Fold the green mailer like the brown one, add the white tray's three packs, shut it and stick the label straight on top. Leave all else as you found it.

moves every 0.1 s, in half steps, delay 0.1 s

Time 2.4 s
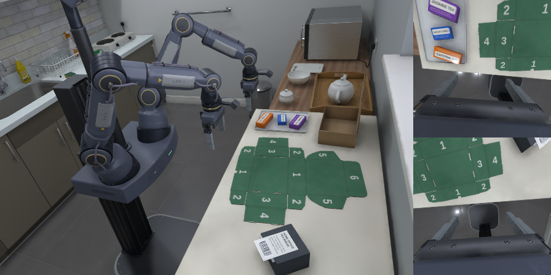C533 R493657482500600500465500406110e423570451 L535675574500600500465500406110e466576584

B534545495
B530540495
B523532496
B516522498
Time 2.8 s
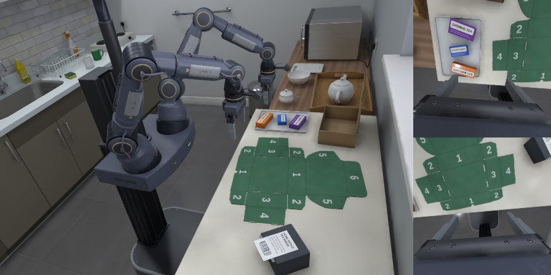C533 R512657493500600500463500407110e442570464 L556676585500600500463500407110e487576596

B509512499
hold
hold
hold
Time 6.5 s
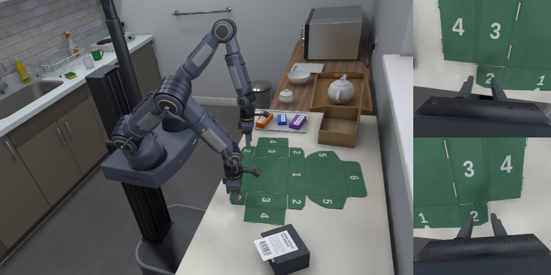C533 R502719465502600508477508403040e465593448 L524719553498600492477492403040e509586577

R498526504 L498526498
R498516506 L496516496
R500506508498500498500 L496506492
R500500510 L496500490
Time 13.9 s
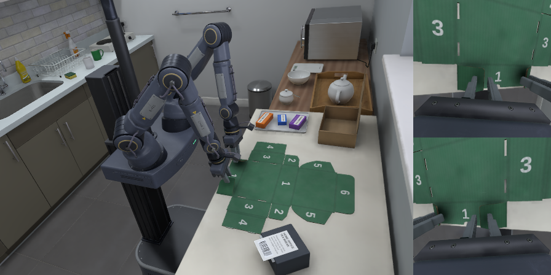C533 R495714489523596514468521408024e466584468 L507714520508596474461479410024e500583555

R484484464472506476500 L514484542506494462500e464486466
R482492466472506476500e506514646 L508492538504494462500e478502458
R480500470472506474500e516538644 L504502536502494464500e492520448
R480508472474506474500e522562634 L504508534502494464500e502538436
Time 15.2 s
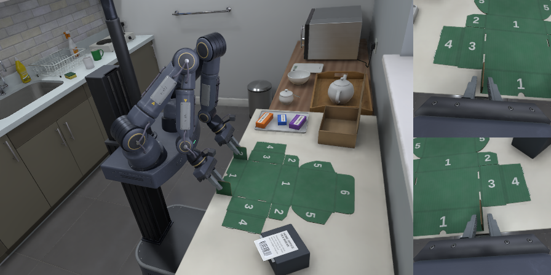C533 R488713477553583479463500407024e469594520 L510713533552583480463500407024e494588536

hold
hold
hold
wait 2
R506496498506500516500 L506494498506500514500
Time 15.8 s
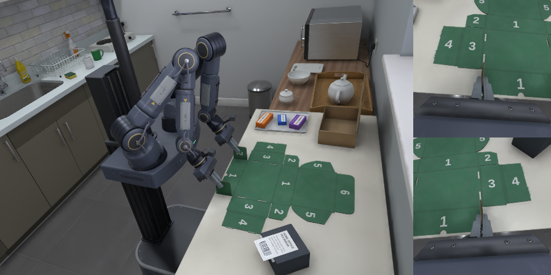C533 R488713477553583480463500407002e469593519 L510713533552583480463500407003e493588536

R512492496512500530500 L514490496512500530500
R516490494514500538500 L518488492514500536500
R516490494514500538500 L516490492514498536500
R516492492516500538500 L514492490514498536500
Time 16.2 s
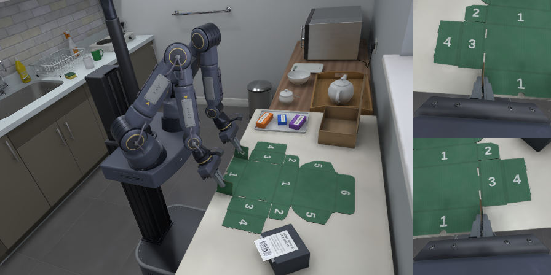C533 R491712477538591485463500407002e465582505 L513712533537592486463501407003e489580543

R516494492516500538500 L514492490512498536500
R516494492516500540500 L516494492512500538500
R516496492516500538500 L516496492512500538500
R516498494516500538500 L516498494514500536500
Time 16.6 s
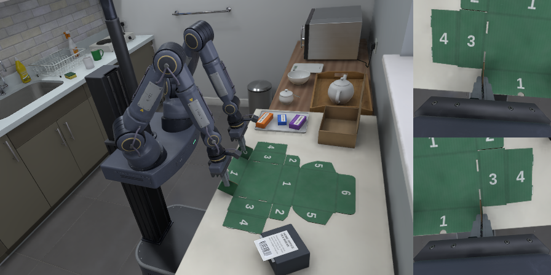C533 R495710475513599494464499407002e462578479 L517710531512599496463500407003e484578540

R514500496516500538500 L514500494514500536500
R514502496516502538500 L516502496514500536500
R516504496516502538500 L516502494514500536500
R516506496516500538500 L516504494514500536500
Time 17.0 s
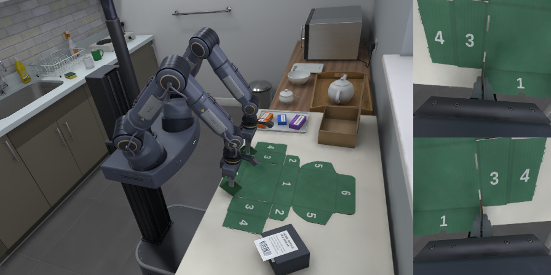C533 R499709473486599505464500407002e466585465 L521709529485599506463500407003e489585535

R516506496516500538500 L516506494514500536500
R514508496514500538500 L516508494514498534500
R514510496514500536500 L516510494514498534500
R514512496514500538500 L516512494512500536500
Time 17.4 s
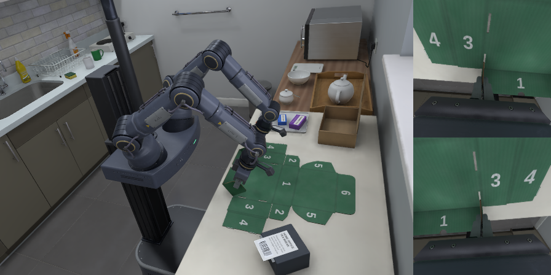C533 R503710472460590516464500407002e475597460 L525710527460590517463501407003e499598532

R514514496514500536500 L514514496512500534500
R512514498514500536500 L512514496514500534500
R512516498514500536500 L512516496514500534500
R510518498514500536500 L512518496512498534500
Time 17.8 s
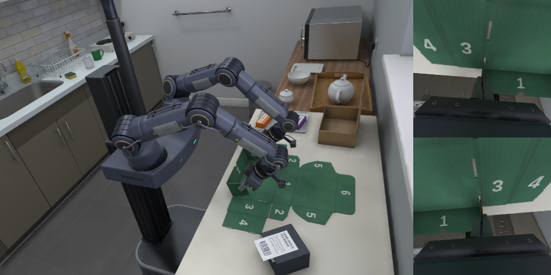C533 R506712470438574524463500407002e484616459 L528712526437574525463500407003e510617531

R508516498514500534500 L510516496512498532500
R504512500508500520500 L504512498506500518500
L498506500502500506500
R496502502500500500500
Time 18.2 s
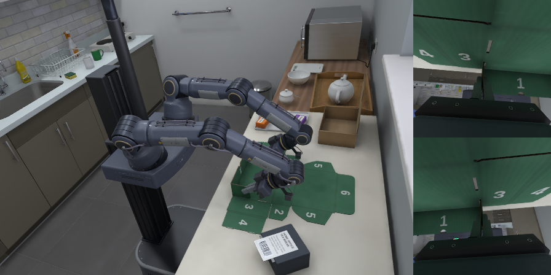C533 R509715469423556530463500407002e489638460 L531715525422555531463500407003e517638533

hold
hold
R498502502500500500538 L498502500498500496538
hold
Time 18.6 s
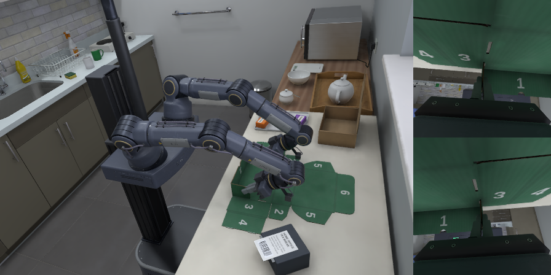C533 R509715469423556531463500407002e489639460 L531715525422555531464500407003e517639534

hold
hold
L498500500500500498500
hold
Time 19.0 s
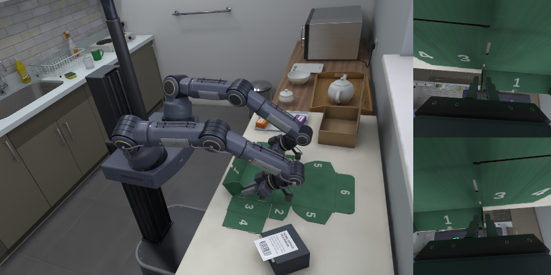C533 R509715469423556531463500407022e489639460 L531715525423556530464500407023e516638533

hold
hold
hold
hold
R500496500498500496500 L502496500498500498500
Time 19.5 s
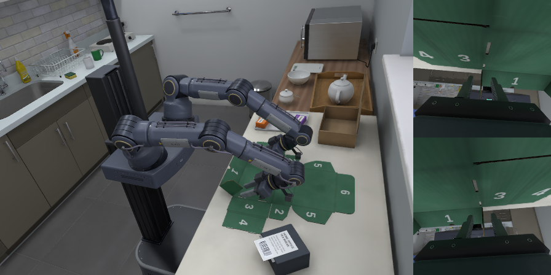C533 R509715469423556531463500407040e489639460 L531715525423556531463500407041e516638533

R514484492494500486500 L518484498494500486500
R532472482490500474500 L536472494490500472500
R540464476488500466500 L546464492488500466500
R538466474486500464500 L546466494486500466500
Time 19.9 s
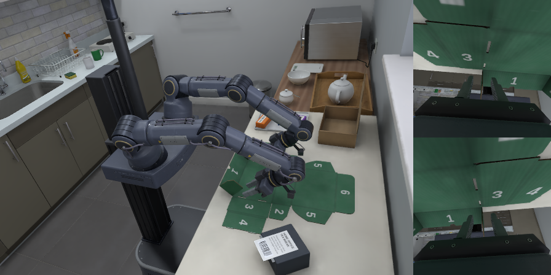C533 R513712467428564528463500407040e488633460 L535712524429564528463500407041e516631533

R526472468486500464500 L540474504484500466500
R512482464488500466500 L534482518484500466500e480428506
R496494458490502466500 L524494534484498466500
R482504452490502464500 L518502546484498466500
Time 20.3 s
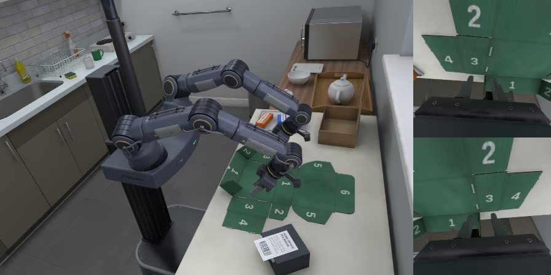C533 R518707461447582521464501407040e484616457 L544707525447582520464499407041e512616535

R470508450490502464500 L512508558484498466500
R468508448490502464500 L512508560484500466500
R468510446490502464500 L512510564484498468500
R468510448492500464500 L512510562482498468500
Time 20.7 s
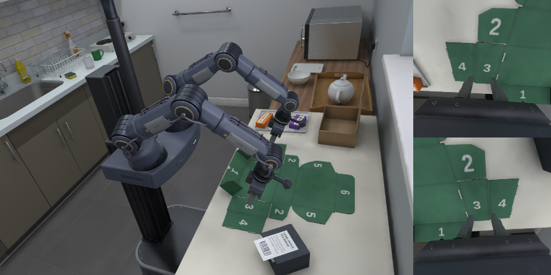C533 R514709450471594516463504407040e473601451 L547708536468594509464497407041e508600541

R468510448492500464500 L512510562482498468500
R468512448490502466500 L512512558484500468500
R468534454492502474500 L510534556488500476500
R472552464496500484500 L504552548494500486500
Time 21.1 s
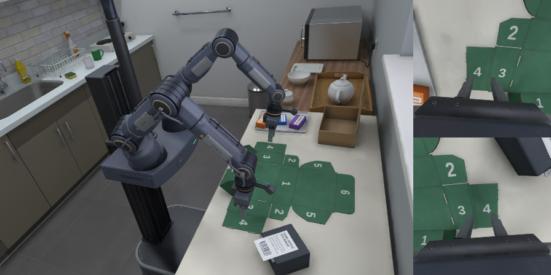C533 R507711439496599509463507407040e461592444 L550711549491599496464493407041e507591554

R484540480 L502540528498498494500
R494516492 L500516510
hold
hold
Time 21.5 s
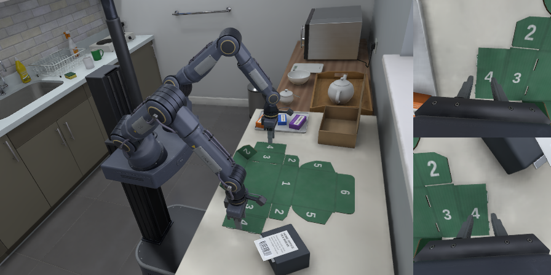C533 R503719434503600508464508407040e460594439 L551719555497600493464492407041e511593560

L498498500
hold
hold
R500510502 L498510500
R500522502 L496522498
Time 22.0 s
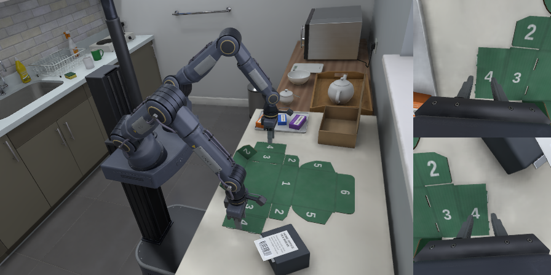C533 R503719434503600508464508407040e460594439 L551719555497600493464492407041e511593560

R500528502 L496530498
R500524502 L496526498
R502514506 L496514496
R502506510 L496504492
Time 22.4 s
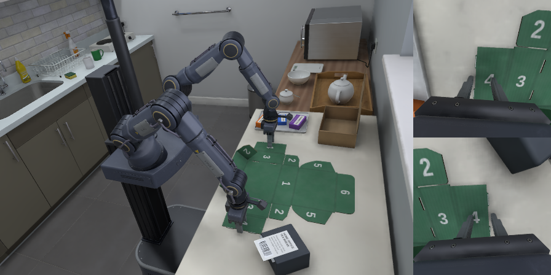C533 R504725434503600508464508407040e463598439 L550725555497600493464492407041e514597559

R502500510 L496500492
R502500512 L496500492
L496500494
hold
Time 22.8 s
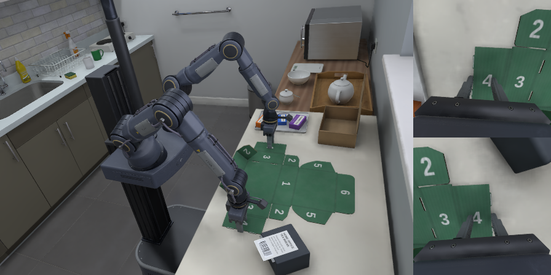C533 R504725435502600507464507407041e464599440 L550725553497600493464493407042e514597558

hold
hold
R500498506 L496498496
R500492508498500500500 L496492496500500500500
R500484508496500500500 L496484494504500498500
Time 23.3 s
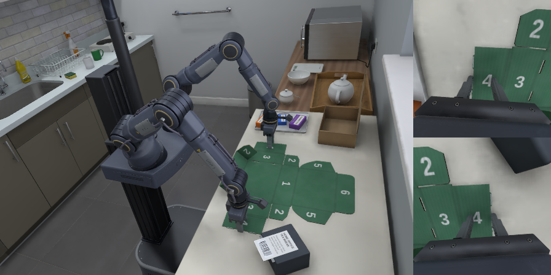C533 R504725435502600507464507407041e464598440 L550725553497600494464493407041e514597558

R502472510492500502500 L494474492508500496500
R504466512490500504500 L492466488510500496500
R506462520 L490462484
R508462526 L490462478e472478480
